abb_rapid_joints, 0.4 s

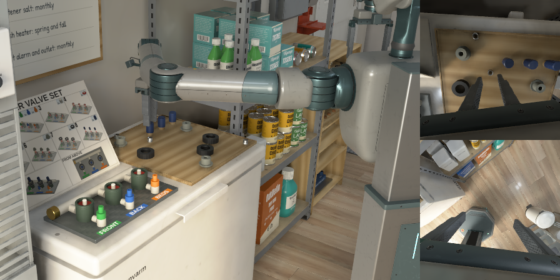R joints 112 35 -81 110 -65 103 -100, 504 -140 1162, 0 0 -100, 0 -100 0, 128. L joints 90 81 -88 85 90 -92 60, 511 666 942, 0 0 -100, 82 -57 0, 40. Torso joints 673. Base. Camera -1382 915 1691, 89 -22 -40, -23 -97 4
T_ROB_R: MoveAbsJ [112.0,34.6,-81.1,109.9,-65.1,103.2,-100.3], vmax, fine, tool0;
T_ROB_R: g_MoveTo 128.0;
T_ROB_L: MoveAbsJ [90.3,81.1,-88.0,85.5,89.7,-92.0,59.6], vmax, fine, tool0;
T_ROB_L: g_MoveTo 40.3;
Set_torso [672.8];
Set_base [0.0,0.0,0.0];

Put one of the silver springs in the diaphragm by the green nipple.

T_ROB_L: MoveAbsJ [85.5,80.8,-89.4,85.1,89.5,-85.9,59.5], vmax, fine, tool0;
Set_base [0.1,-0.1,0.0];
